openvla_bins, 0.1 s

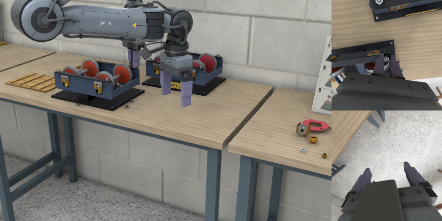R 28 -41 1196, 1 92 39, 51 33 -79, 94. L -131 -196 1772, 0 92 38, 67 29 -69, 18. Base. Camera 638, 0 -92 -39

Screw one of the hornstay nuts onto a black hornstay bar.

128 128 128 128 128 128 255 128 128 128 128 90 112 49 128 128 128
